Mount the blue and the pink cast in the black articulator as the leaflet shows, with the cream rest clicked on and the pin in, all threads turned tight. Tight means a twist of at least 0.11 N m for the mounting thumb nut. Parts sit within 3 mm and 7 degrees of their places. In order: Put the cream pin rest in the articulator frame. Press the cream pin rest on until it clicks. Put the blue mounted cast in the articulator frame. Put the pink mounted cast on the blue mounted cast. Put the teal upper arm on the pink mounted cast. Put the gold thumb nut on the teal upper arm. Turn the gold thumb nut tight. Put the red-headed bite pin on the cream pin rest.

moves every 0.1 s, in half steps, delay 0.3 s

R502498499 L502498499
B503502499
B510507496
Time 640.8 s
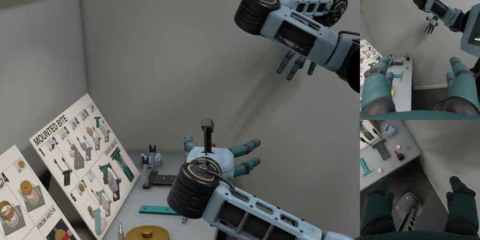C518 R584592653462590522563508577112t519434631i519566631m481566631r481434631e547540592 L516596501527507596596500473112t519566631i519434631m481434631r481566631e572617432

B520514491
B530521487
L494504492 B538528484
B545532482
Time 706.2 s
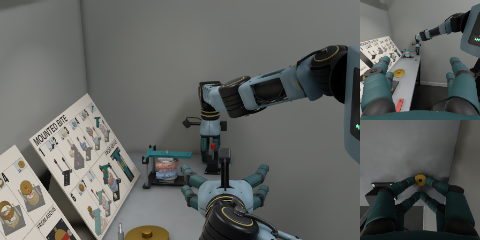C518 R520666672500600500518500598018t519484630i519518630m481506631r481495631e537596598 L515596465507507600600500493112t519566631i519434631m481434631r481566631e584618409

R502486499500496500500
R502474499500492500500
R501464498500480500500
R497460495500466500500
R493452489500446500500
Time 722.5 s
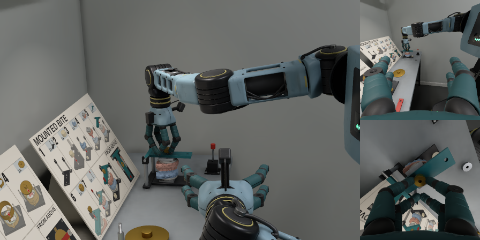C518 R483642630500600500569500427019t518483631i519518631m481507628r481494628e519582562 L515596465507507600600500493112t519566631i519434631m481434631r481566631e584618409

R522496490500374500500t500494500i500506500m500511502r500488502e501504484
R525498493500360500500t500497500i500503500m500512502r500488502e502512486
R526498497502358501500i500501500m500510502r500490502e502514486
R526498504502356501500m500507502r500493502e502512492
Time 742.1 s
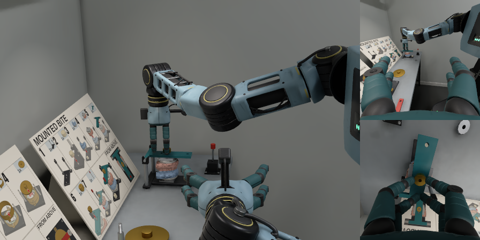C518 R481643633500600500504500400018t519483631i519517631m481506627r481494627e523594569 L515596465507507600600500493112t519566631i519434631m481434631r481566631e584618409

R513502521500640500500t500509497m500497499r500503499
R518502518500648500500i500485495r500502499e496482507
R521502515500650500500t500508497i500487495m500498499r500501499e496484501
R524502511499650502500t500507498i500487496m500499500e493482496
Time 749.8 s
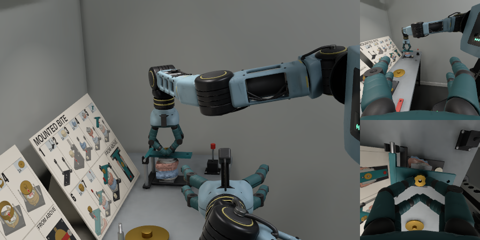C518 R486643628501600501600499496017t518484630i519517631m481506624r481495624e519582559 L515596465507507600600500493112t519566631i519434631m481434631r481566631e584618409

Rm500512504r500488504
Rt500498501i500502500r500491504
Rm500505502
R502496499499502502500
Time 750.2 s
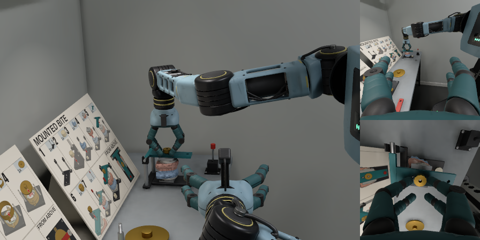C518 R485643628501600501600499496030t518477631i519523631m481521629r481480628e519582559 L515596465507507600600500493112t519566631i519434631m481434631r481566631e584618409

R502494499497502503500m500501501
R502494499m500500501
Rt500499500
Rm500499500
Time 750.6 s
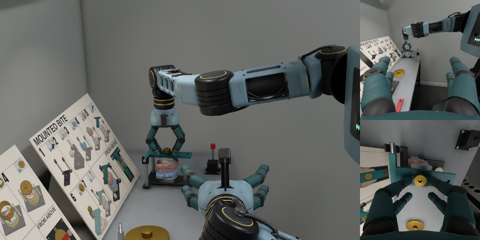C518 R485643628500600500600500495030t518477631i519523631m481525630r481475631e519582559 L515596465507507600600500493112t519566631i519434631m481434631r481566631e584618409

Rm500499500r500501500
hold
Rm500499500
R502490499i500501500
R501476498
R511464503508492500500
R536456513521480500500
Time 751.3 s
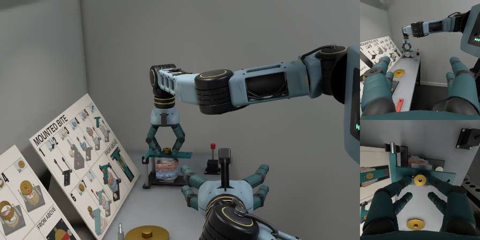C518 R485642628499600499600501495031t518476631i519523631m481524631r481476631e519581559 L515596465507507600600500493112t519566631i519434631m481434631r481566631e584618409

R567458529537464503500
R598468542550450507500
R620484553559440512500
R634500561564434515500
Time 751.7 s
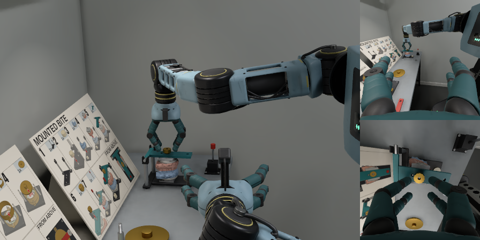C518 R488637630499600506600501502032t518476631i519524631m481524631r481476631e519581554 L515596465507507600600500493112t519566631i519434631m481434631r481566631e584618409

R635516564563436519500
R626532559558442522500
R603538548548452521500
R571536534537464517500
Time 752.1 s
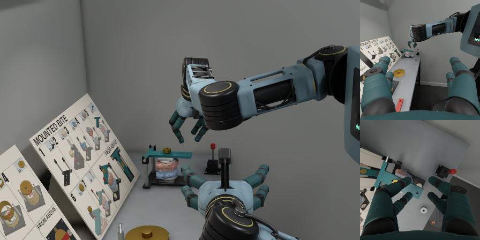C518 R507635639482592536593503537032t518476631i519524631m481524631r481476631e523590543 L515596465507507600600500493112t519566631i519434631m481434631r481566631e584618409

R540528518523476513500
R519516508
hold
hold
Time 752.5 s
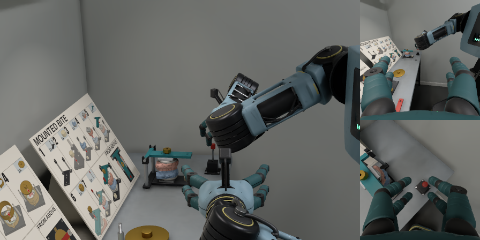C518 R522640647462578550580501560032t518476631i519524631m481524631r481476631e526601545 L515596465507507600600500493112t519566631i519434631m481434631r481566631e584618409

hold
R502508501t500502500i500498500m500498500r500502500
R502516501t500506498i500490497m500490497r500509498
R502530501t500502500i500498500m500498500r500502500
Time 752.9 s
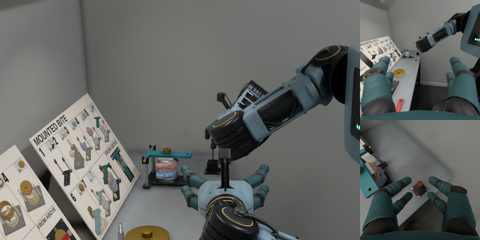C518 R524642648457574551577500564032t518476631i519524631m481524631r481476631e528604546 L515596465507507600600500493112t519566631i519434631m481434631r481566631e584618409

R500536500t500508498i500488497m500488497r500512497
R501536498t500498501i500503501m500503501r500497501
R502528499
hold
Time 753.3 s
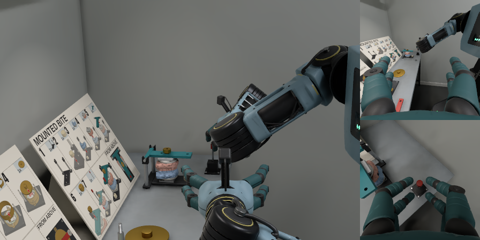C518 R524646648457574551577500564023t518480630i519519630m481519630r481481630e529605546 L515596465507507600600500493112t519566631i519434631m481434631r481566631e584618409

hold
hold
R502500501
hold
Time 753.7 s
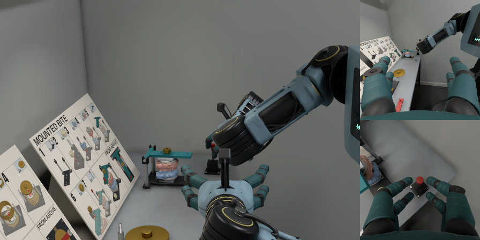C518 R524650648457574551577500564027t518478631i519522631m481521631r481478631e530607546 L515596465507507600600500493112t519566631i519434631m481434631r481566631e584618409

hold
Rt500505500i500496500m500496500r500504500
hold
Rt500505500i500496500m500496500r500504500
Rt500505500i500496500m500496500r500504500
Rt500505500i500496500m500496500r500504500
Rt500505500i500496500m500496500r500504500
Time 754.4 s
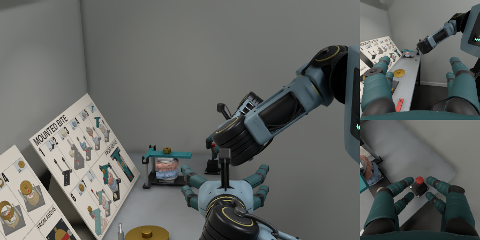C518 R524650648457574551577500564020t518482631i519519631m481518631r481481631e530607546 L515596465507507600600500493112t519566631i519434631m481434631r481566631e584618409

Rt500505500i500496500m500496500r500504500
Rt501500500i500501500m500496500r500504500
Rt500499500m500496501r500504501
Rm500496500r500504500
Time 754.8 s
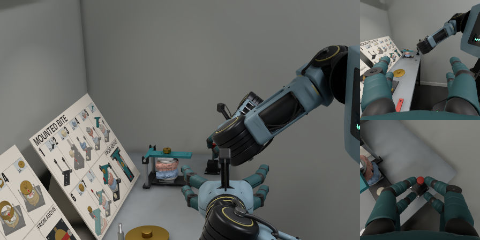C518 R524650648457574551577500564012t518487631i519516631m481514631r481485631e530607546 L515596465507507600600500493112t519566631i519434631m481434631r481566631e584618409

Ri500499500m500495500r500505500
Rm500495500r500505500
Rm500495500r500505500
Rt500504498i500495498m500497498r500503498
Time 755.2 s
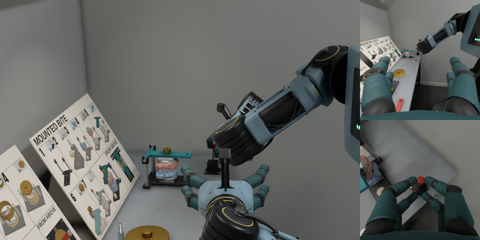C518 R524650648457574551577500564014t518487632i519517631m481510631r481489631e530607546 L515596465507507600600500493112t519566631i519434631m481434631r481566631e584618409

Rt500509497i500489496m500491495r500509495
Rt500512495i500483493m500485492r500515492
Ri500483493
hold
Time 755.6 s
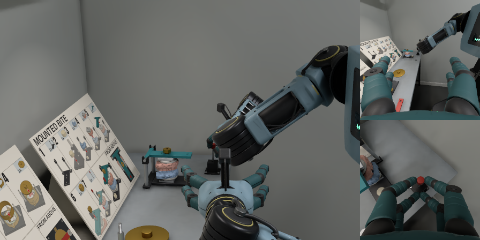C518 R524650648457574551577500564011t518488631i519515631m481506631r481493631e530607546 L515596465507507600600500493112t519566631i519434631m481434631r481566631e584618409

hold
hold
hold
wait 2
R502488501
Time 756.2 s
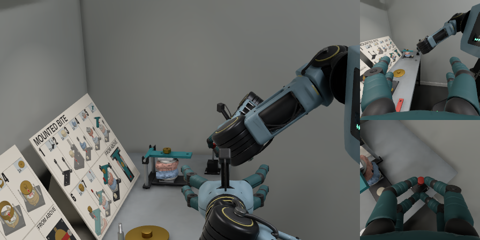C518 R524650648457574551577500564009t518489630i519515631m481505630r481494630e530607546 L515596465507507600600500493112t519566631i519434631m481434631r481566631e584618409

R504472501
R504454501
R502442499
R501434498500496500500
R498430493500490500500
R485422481500476500500
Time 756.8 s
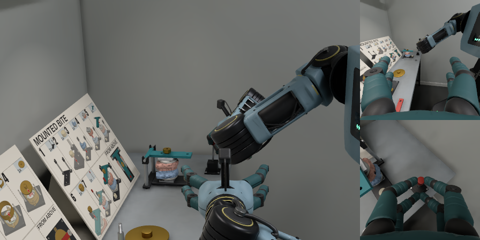C518 R524647648457574551577500564009t518489630i519515631m481505630r481494630e529606546 L515596465507507600600500493112t519566631i519434631m481434631r481566631e584618409

R469414464500462500500
R447414442500448500500
R430424427500442500500
R426452421500444500500
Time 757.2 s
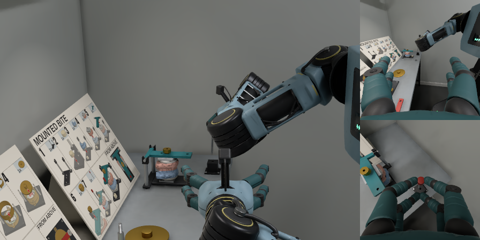C518 R522633646453574548571500570009t518489630i519515631m481505630r481494630e526602548 L515596465507507600600500493112t519566631i519434631m481434631r481566631e584618409

R430482429499450502500
R451510449498464501500
R475526474
R492524491499490502500
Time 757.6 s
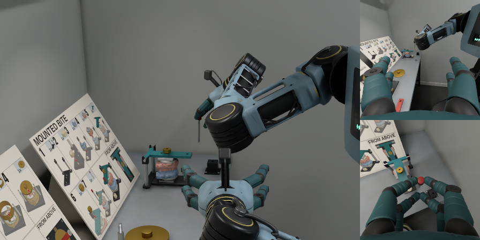C518 R511622634441575531546499589009t518489630i519515631m481505630r481494630e526599545 L515596465507507600600500493112t519566631i519434631m481434631r481566631e584618409

hold
hold
R502500499
hold
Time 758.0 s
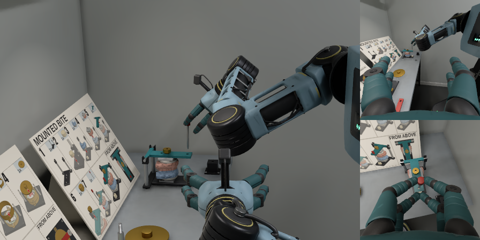C518 R506625629437575523534500594009t518489630i519515631m481505630r481494630e527600544 L515596465507507600600500493112t519566631i519434631m481434631r481566631e584618409

hold
R501500498502500499500
R499502496505500497500
R500504494507500496500
R500506494507500496500
R500508494507500498500
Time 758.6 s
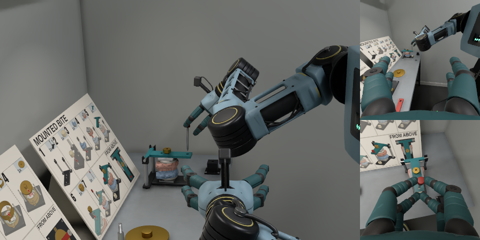C518 R505626629437574523534499594009t518489630i519515631m481505630r481494630e527601543 L515596465507507600600500493112t519566631i519434631m481434631r481566631e584618409

R501510496
R502512499
R502514501
R502520501
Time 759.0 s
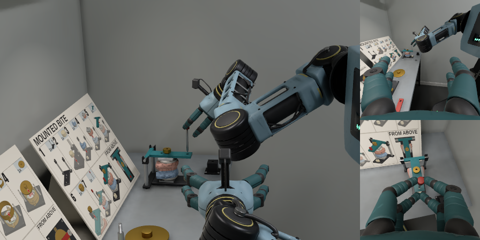C518 R505627628439575526534495594009t518489630i519515631m481505630r481494630e528602540 L515596465507507600600500493112t519566631i519434631m481434631r481566631e584618409

R502530499
R502540499
R502548499
R504552499
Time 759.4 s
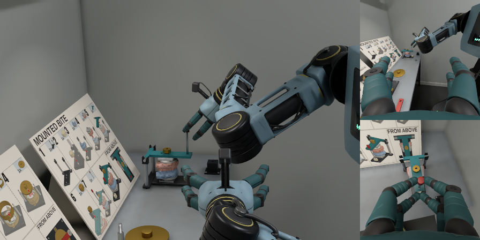C518 R505630628439574527534494594009t518489630i519515631m481505630r481494630e530603539 L515596465507507600600500493112t519566631i519434631m481434631r481566631e584618409

R504554501
R502548501
R502540499
R502528499
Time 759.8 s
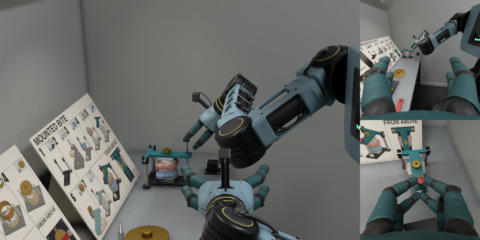C518 R505638628439574527534494594009t518489630i519515631m481505630r481494630e532606538 L515596465507507600600500493112t519566631i519434631m481434631r481566631e584618409

R502520499
hold
Rt500509497i500482493
hold
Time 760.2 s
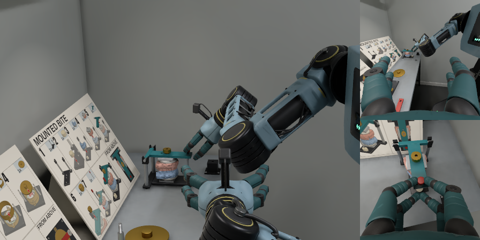C518 R505645628439574527534494594009t518489630i519515631m481505630r481494630e533608538 L515596465507507600600500493112t519566631i519434631m481434631r481566631e584618409

hold
R502500501t500505498i500491497m500493497r500507497
Rt500500499i500501500m500499500r500499500
Rt500498500i500502500m500502500r500498500
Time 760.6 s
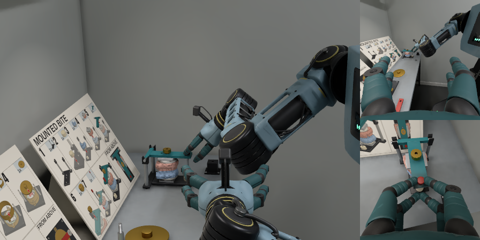C518 R505646628439574527534494594009t518489631i519514631m481505630r481494630e533609537 L515596465507507600600500493112t519566631i519434631m481434631r481566631e584618409

Rt500496500i500504500m500504500r500496500
Rt500490500i500510499m500514500r500487500
Rt500481499i500516499m500520500r500481500
Rt500484500i500510500
Rt500493500i500504500r500490500
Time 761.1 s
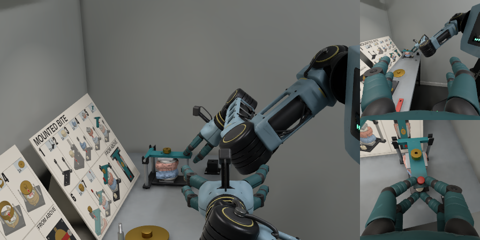C518 R505646628439574527534494594016t518486631i519518631m481508631r481491631e533609537 L515596465507507600600500493112t519566631i519434631m481434631r481566631e584618409

Rt500500501m500505500
Ri500499500
R504494499t500502500
R507486498t500501500
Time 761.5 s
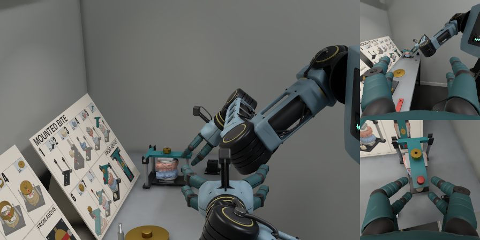C518 R505646628439575527534494594043t518470631i519529631m481526631r481474631e533609537 L515596465507507600600500493112t519566631i519434631m481434631r481566631e584618409

R519472491
R536460484
R553452476
R563450473500500500500
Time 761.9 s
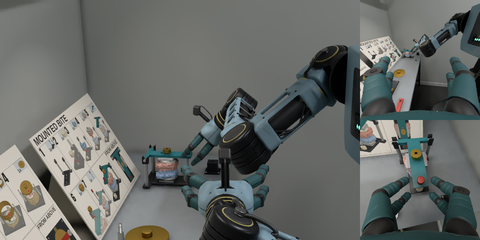C518 R505646628439574527534494594040t518472631i519528631m481528631r481472631e533609537 L515596465507507600600500493112t519566631i519434631m481434631r481566631e584618409

R558454476
R545466482
R529480488e497492497
R514490494
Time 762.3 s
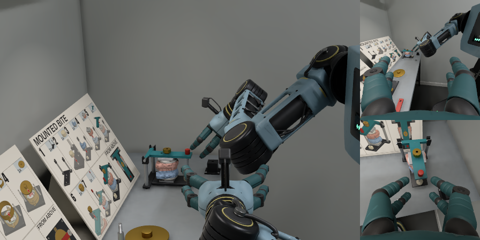C518 R514637624439574527534494594040t518472631i519528631m481528631r481472631e534607535 L515596465507507600600500493112t519566631i519434631m481434631r481566631e584618409

hold
hold
hold
hold
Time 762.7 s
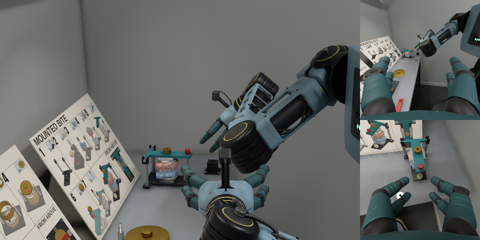C518 R519634622439574527534494594040t518472631i519528631m481528631r481472631e533607535 L515596465507507600600500493112t519566631i519434631m481434631r481566631e584618409

hold
hold
hold
hold
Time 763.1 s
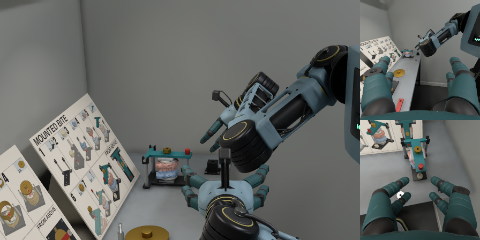C518 R519634622439575527534494594040t518472631i519528631m481528631r481472631e533606535 L515596465507507600600500493112t519566631i519434631m481434631r481566631e584618409

hold
hold
hold
hold
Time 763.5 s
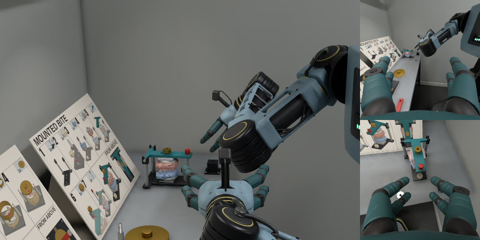C518 R519634622439575527534494594040t518472631i519528631m481528631r481472631e533606535 L515596465507507600600500493112t519566631i519434631m481434631r481566631e584618409

done
